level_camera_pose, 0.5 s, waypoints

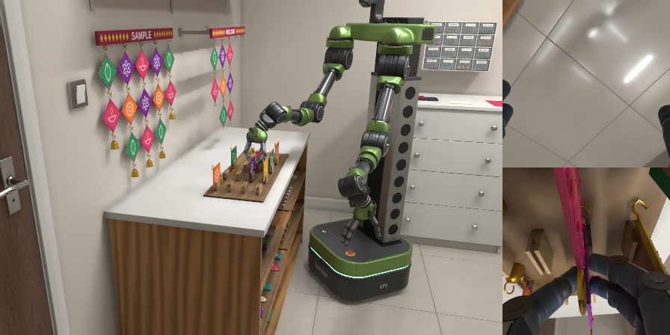R 16 577 1767, -12 86 -49, 97 0 -23, 0, tips 0 -8 146, 12 9 147, -12 8 147. L 431 790 1492, 0 100 0, 93 0 37, 126, tips 0 75 145, 12 -74 147, -12 -74 147. Base. Camera 1423, 0 32 95, 100 -1 0
R504644692488586451597500477000t500500500i500500500m500500500 L608697623500600500593500537126t500500500i500500500m500500500 B500500500

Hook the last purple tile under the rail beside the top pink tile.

R504633692488586451597500477000t500514493i500491496m500490495
